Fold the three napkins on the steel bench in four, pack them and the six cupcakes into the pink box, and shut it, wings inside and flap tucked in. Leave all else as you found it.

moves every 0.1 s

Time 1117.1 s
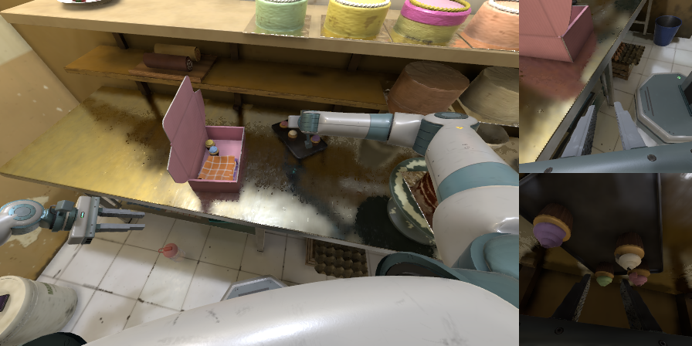C555 R547650433503562578400500503055e614581336 L403657310567570524534500406033e338572220 E488554

hold
hold
hold
R501502503
R501506508
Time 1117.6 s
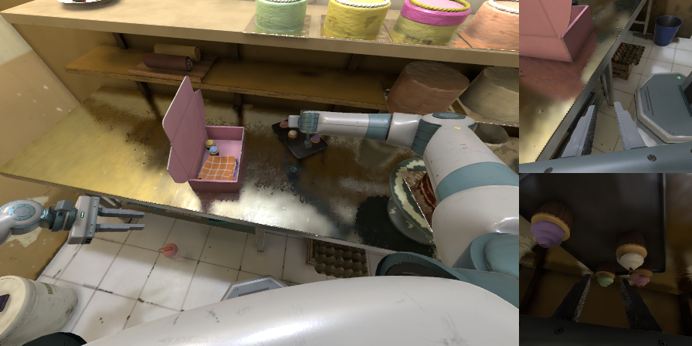C555 R548650435503562579400501503055e613581336 L402657311567570524534500406033e338572220 E488554

R501510513
R502512516
R502512516
R502511514
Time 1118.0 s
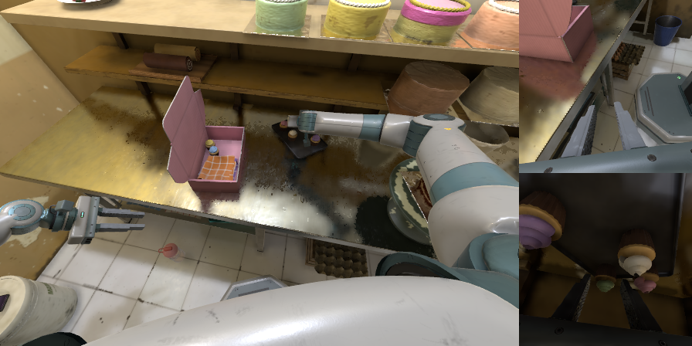C555 R548655440503562578400500503055e609583337 L402657311567570524534500406033e338572220 E488554

R501509512
R502507510
R501505509
R501505507
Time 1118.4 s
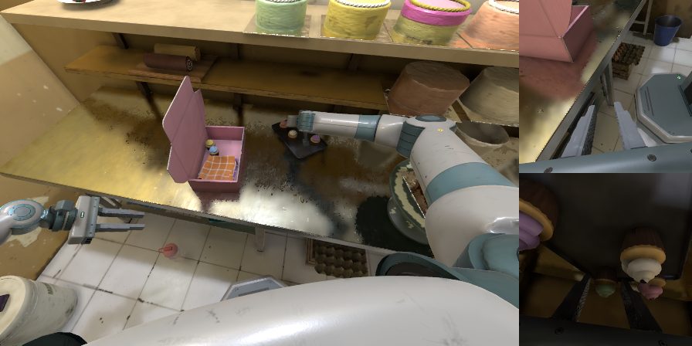C555 R548657444503562578400501503055e606585338 L403657310567570524534500406033e338572220 E488554

R501504506
R501503504
R501501502
hold
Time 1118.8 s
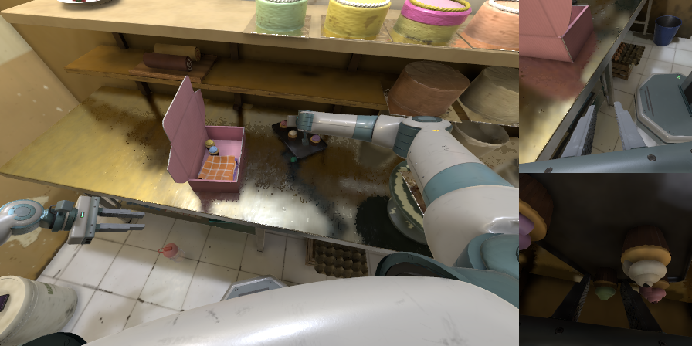C555 R548659446503562578400501503055e605586339 L403657310567570524534500406033e338572220 E488554

hold
hold
R501499499500500500497
R501499499500500500496
hold
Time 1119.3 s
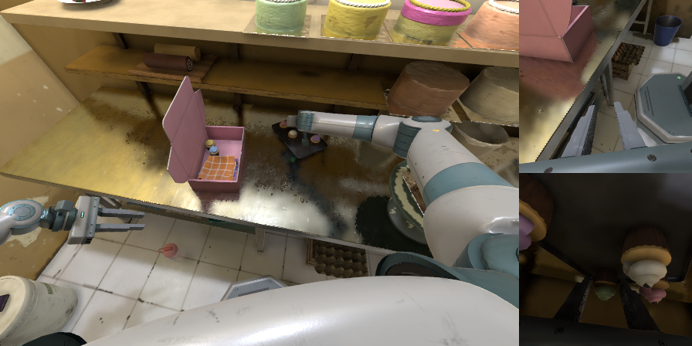C555 R548659446503562578400501503051e605586339 L402657310567570524534500406033e338572220 E488554

R501499499500500500497
hold
R501499499500500500497
hold
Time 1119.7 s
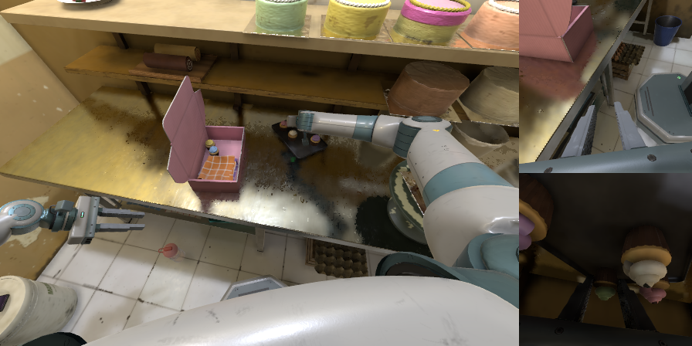C555 R548659445503562578400501503045e605586339 L403657310567570524534500406033e338572220 E488554

R500499499500500500497
Re497498502
hold
hold
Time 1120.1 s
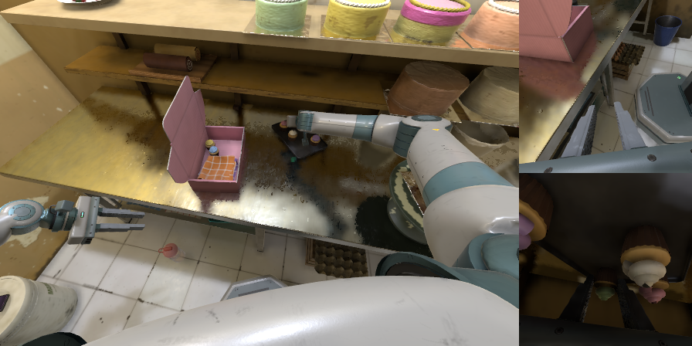C555 R548659445503562578400501503043e605585339 L403657310567570524534500406033e338572220 E488554

R501499500
R501499499501500501497
R501499499501500501496
R501499499500500500509
R501499499500500500500
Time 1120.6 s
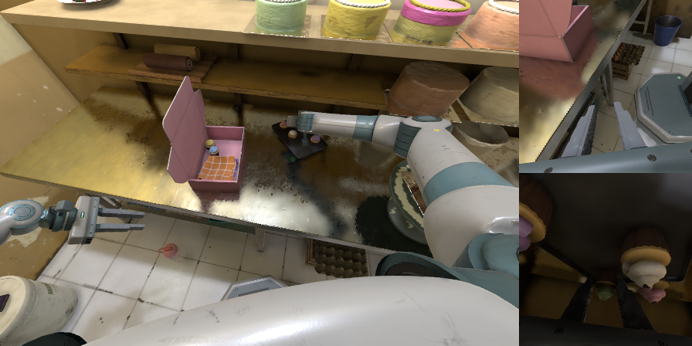C555 R548659445503562579400500503041e605585339 L403657310567570524534500406033e338572220 E488554

hold
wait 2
R501498498
R502496496
R503495494
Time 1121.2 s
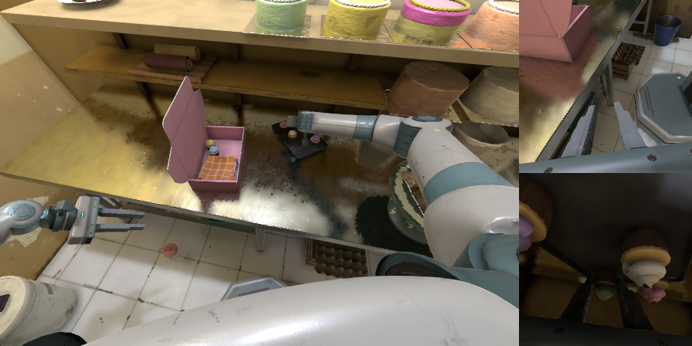C555 R548659445503562579400500503042e605585339 L403657310567570524534500406033e338572220 E488554

R503493493
R503493491
R503492491
R503492489
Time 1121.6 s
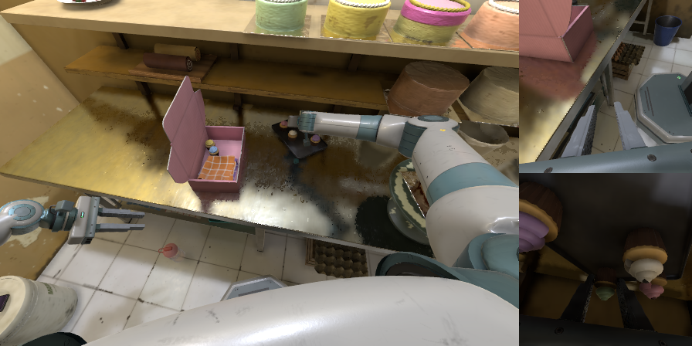C555 R549657443503562579400500503042e608584338 L403657310567570524534500406033e338572220 E488554

R504491489
R504491488
R505490487
R504490484e510492497
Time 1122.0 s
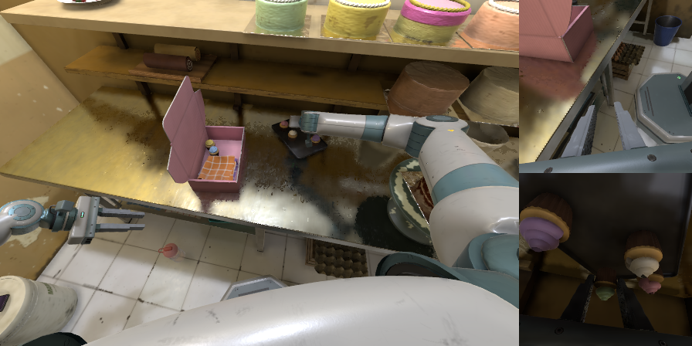C555 R550654439503562579400500503042e611583336 L402657310567570524534500406033e338572220 E488554

R505489482e512491496
R505488481e512493495
R505488479499499500500e514494493
R505488479e515494492
